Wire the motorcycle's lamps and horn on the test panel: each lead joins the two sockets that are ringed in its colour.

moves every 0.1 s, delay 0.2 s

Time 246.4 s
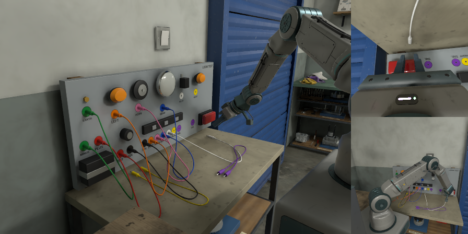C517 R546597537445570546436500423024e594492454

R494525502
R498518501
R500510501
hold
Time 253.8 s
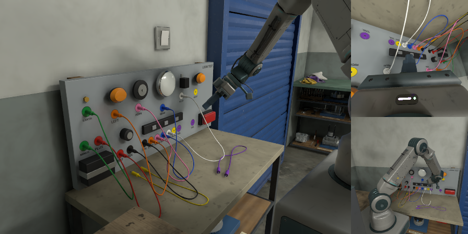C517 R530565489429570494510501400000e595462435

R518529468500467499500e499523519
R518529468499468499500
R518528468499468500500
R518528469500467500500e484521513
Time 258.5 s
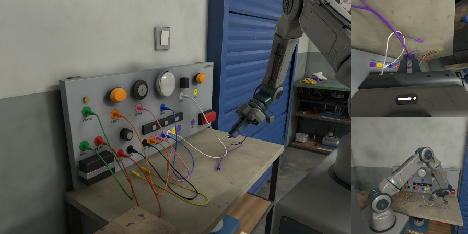C517 R555585485431570483525500403011e593473443

R495490545501532500500
R490490545500532500500
R487490546500532500500
R484491546500531500500
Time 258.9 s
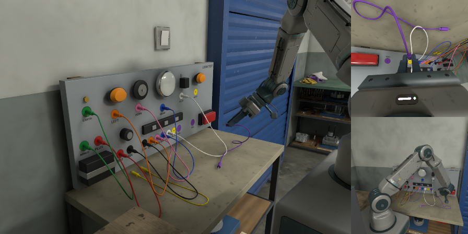C517 R554581504430570516478500402011e592470441

R478496543501524499500
R471500538501515499500
R465504532501507500500
R464505524500503500500
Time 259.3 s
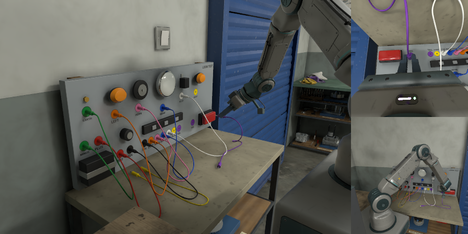C517 R547578522442570541443500418011e585472441

R469504507
R477502492
R488500490
hold
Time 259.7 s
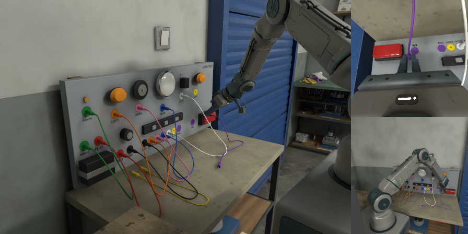C517 R533579529444570544439500421011e579476442

hold
R500500499
hold
R499501500
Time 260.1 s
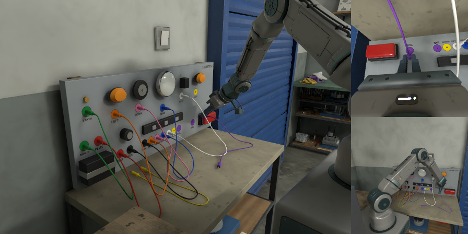C517 R532579527444570544439500421011e578476442

R497509502
R495518504
R493524506
R492524507
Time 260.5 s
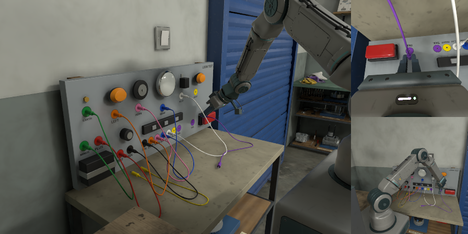C517 R531582528444570543439500421011e578479443

R491517507
R491508507
R492502506
R493500506
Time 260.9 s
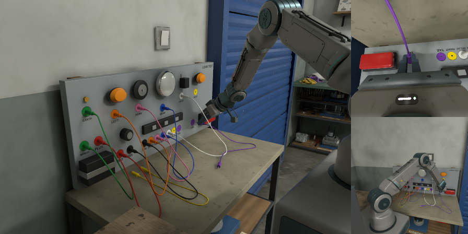C517 R527590531444570543439500421011e575486447

R493500505
R494500505
R496500503
hold
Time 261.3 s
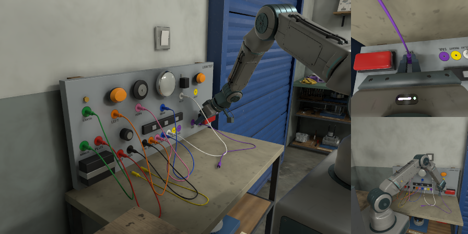C517 R525590533444570543439500421011e574487447

R497500502
hold
hold
R495500504
R492500506
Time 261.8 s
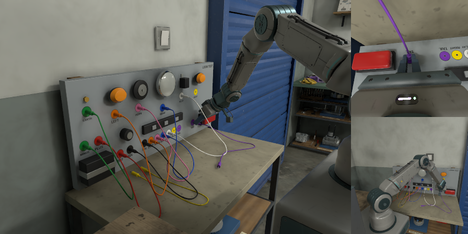C517 R524590533444570543439500421011e574488447

R491500507
R490500508
R490500508
hold
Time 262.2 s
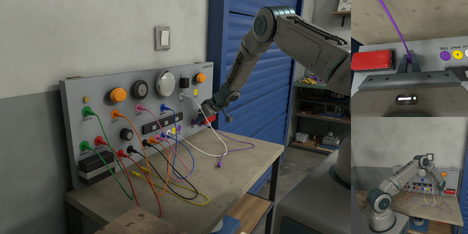C517 R523590534444571543439500421011e572489447

hold
hold
R498499502
R501499499e508497502
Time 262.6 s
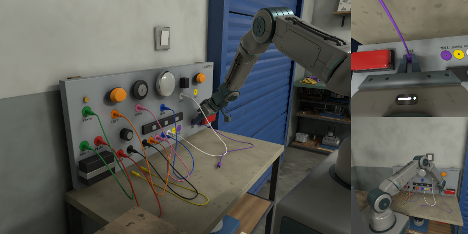C517 R523590534444571543439500421011e572489448

R501499498
hold
hold
R500499498500499500512
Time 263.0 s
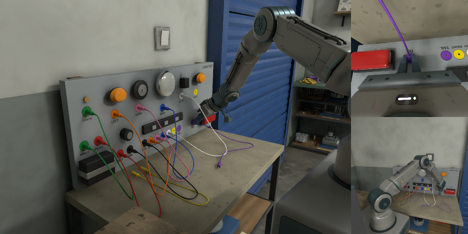C517 R523590534444570544439500421011e574488448

hold
hold
R501500500
R502499500
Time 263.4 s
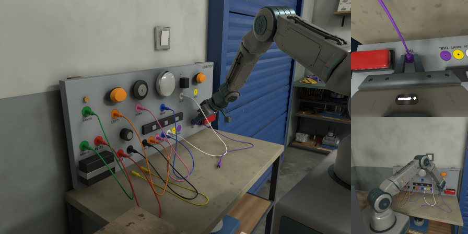C517 R522590534444570543439501420023e574488448

R508493494
R516486488
R525482480500495500500
R531482475500488500500
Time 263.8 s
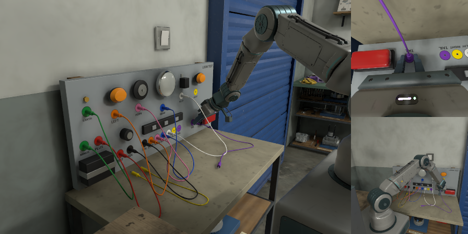C517 R525588532444570543439501420023e576484446

R535487471500479500500
R536492469499472500500
R534497467499469500500
R530499464499468500500
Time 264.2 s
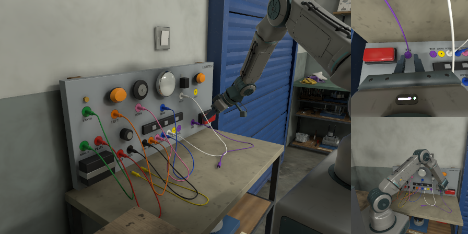C517 R538582522436570531457501410023e585477445

R521502461499467500500
R513504459499467500500
R504506456500467500500
R497507454500467500500
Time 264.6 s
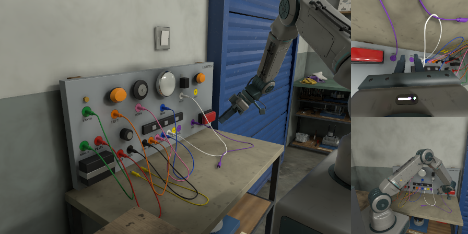C517 R549582507429571500501501400023e591478447

R492509452499468500500
R490511453499468500500
R491513457500468500500e486509502
R493515464500470500500e485511503
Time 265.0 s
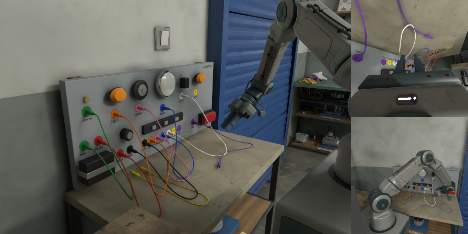C517 R548585488437571468546501411023e586480447

R496517475500475500500e486515505
R497517486500481500500
R499511495500489500500
R500504498
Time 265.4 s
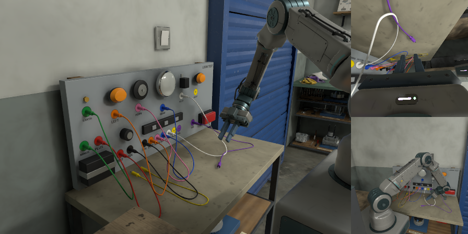C517 R545592475454571447577501436023e581486449

hold
R500500500
R499501500500500500506
R497508495500498500500
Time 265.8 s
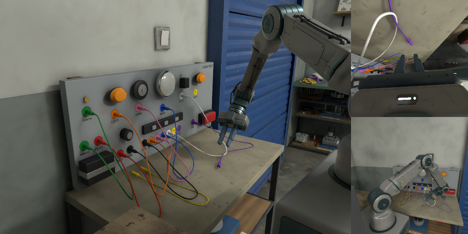C517 R545594474458571444581501441023e580487449

R494515490500496500500
R491522485500494500500
R490525484500494500500
R492525486500495500500
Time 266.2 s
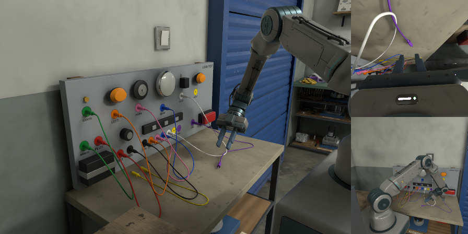C517 R544598471460571442583501444029e577490450

R495521492500496500500
R498517497
R499513499
R500508500
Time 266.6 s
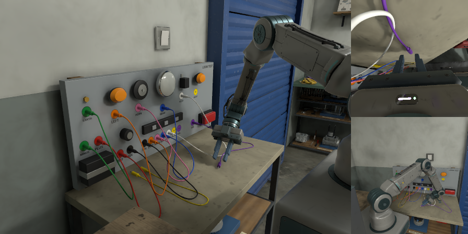C517 R541607467464571439586501450029e574496451

hold
hold
R500499500500500500471
hold
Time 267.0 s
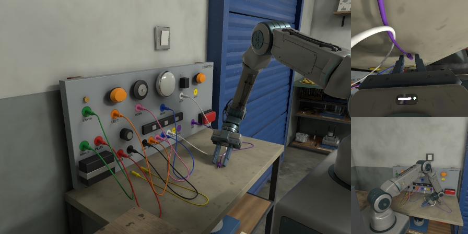C517 R541610467464571439586501450029e574498452

hold
hold
hold
hold
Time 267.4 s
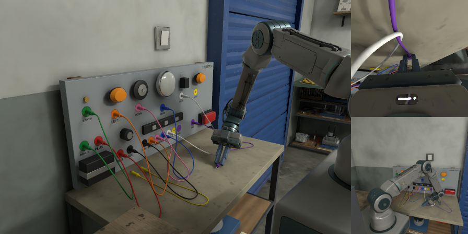C517 R541610467464571439586501450011e574498452

hold
R500488500
R500474500500502500500e505478493
R500459500500508500500e510464488
R500453500500515500500e514457483
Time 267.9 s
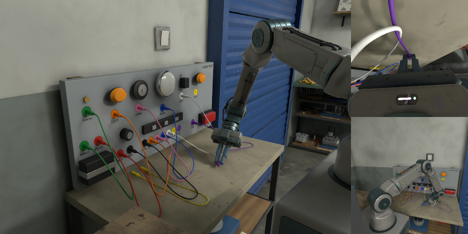C517 R541605467463571440586501449011e574494450

R500453504500523500500e518454480
R501458508499529500500e521457479
R504466519499533500500
R506474529500533500500
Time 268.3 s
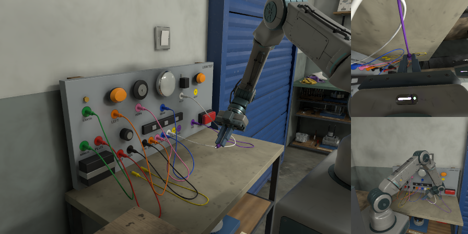C517 R541586468447571454566501425011e582475443

R502483536500533500500
R496489538500533500500
R485496536500533500500
R474499534500533500500
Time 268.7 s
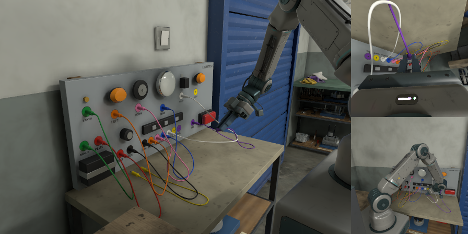C517 R541578484430571487518500402011e587468438

R466502531500533500500
R463502531501533500500
R464503530501532500500
R466502528501531500500
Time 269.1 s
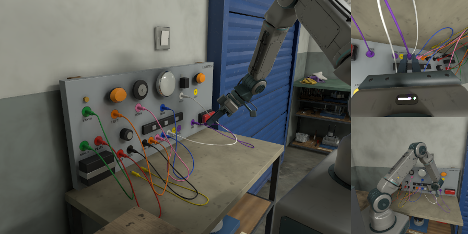C517 R527578497432570521471500404011e582466436

R471502524501526500500
R477502518500520500500
R487502510500512500500
hold
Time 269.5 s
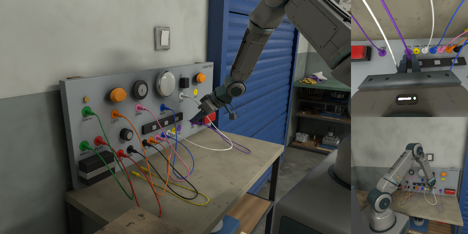C517 R517579505441570541442500418011e573468434

hold
hold
hold
R497509502
R494518504
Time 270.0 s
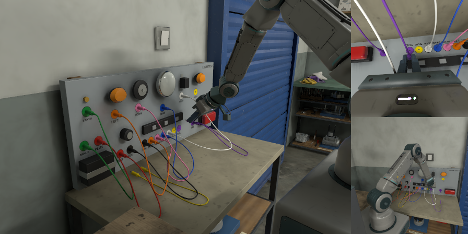C517 R516579506443570544439500421011e571468433

R492525505
R492524506
R492517507
R491509508
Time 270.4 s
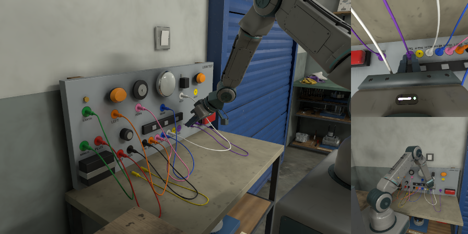C517 R513587507443570543439500421011e567475437

R491503507
R493501505
R493500505
R494500505
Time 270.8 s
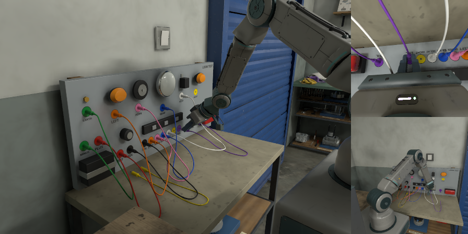C517 R509591511443570543439500421011e566479439

R495500504
hold
hold
hold
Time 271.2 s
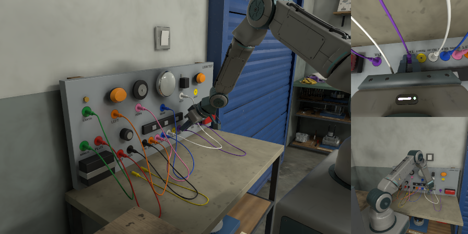C517 R508590512443570543439500421011e566480439

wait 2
R495500504
R492500507
R490500508
R489500509
R491500507
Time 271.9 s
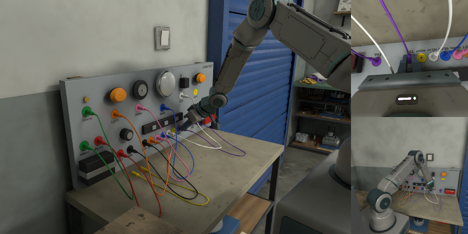C517 R507591512444571543439500421011e567481440

hold
hold
hold
R497500503
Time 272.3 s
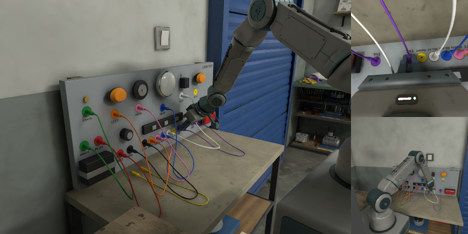C517 R507591513444571543439500421011e567481440

R501500499
R502500499
hold
hold
hold
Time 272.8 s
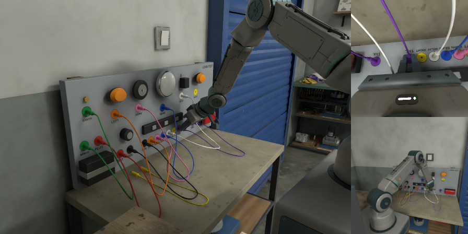C517 R507591513443570544439500421011e566480440

hold
hold
hold
R501499498500500499512
hold
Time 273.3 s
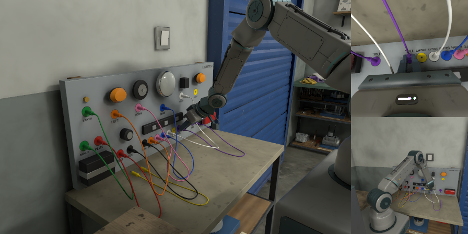C517 R507591513443570544439500421011e566480440

R501499499
hold
R504497497
R511489491
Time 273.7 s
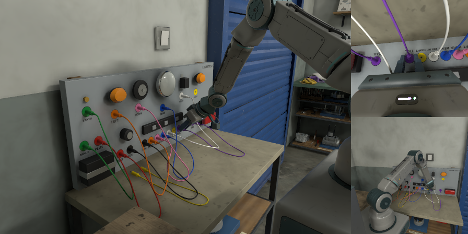C517 R507590512444570544439500421023e566480439

R521482483499502499500
R530478477498506498500
R536480471496512496500
R541483468493518494500
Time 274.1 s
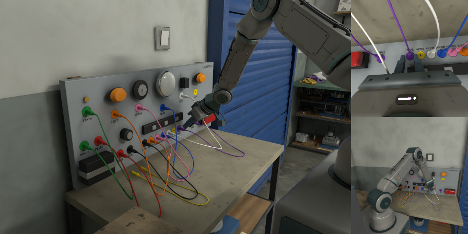C517 R515584506446572545436500423023e568471434

R540488463491523492500
R536493457489527492500
R524499450488528493500
R511505447488528494500
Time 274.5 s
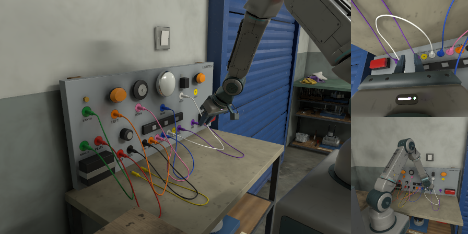C517 R531579491468581549416500446023e566458418

R501509445488527495500
R494512444487525496500
R491513444487525498500
R491514445488525499500
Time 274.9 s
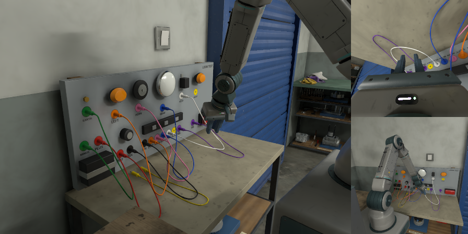C517 R533582469491591541402499481023e555454401

R490513444488524500500e488501481
R490513444488524501500e493500487
R491513444488524502500
R491513444488524503500
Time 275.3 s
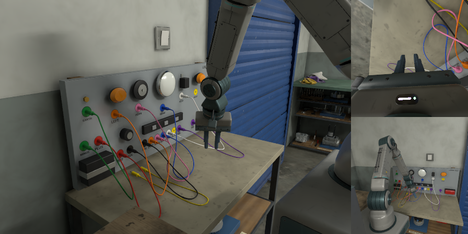C517 R530587445503597526401499517023e549455392

R490513444489523504500
R491512446490523506500
R491511451491521506500
R493509461492517505500
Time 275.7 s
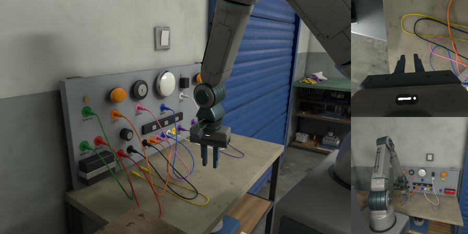C517 R526593422504600509413499549023e548455389

R495506474495511503500
R498503488498505502500
R499500497499501501500
hold
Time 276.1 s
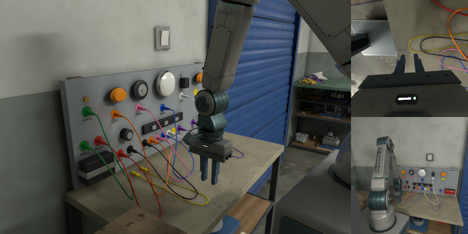C517 R524596410500600501423499564023e548455389

hold
R499512500
R498525499
R498533500
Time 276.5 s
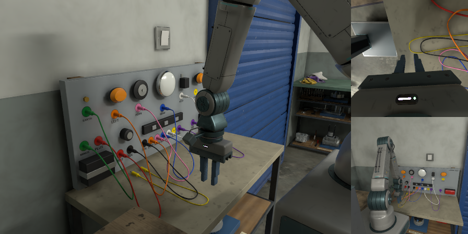C517 R524597410499600501423499564023e547456391

R499532500
R500526499
R500518500
R500509500
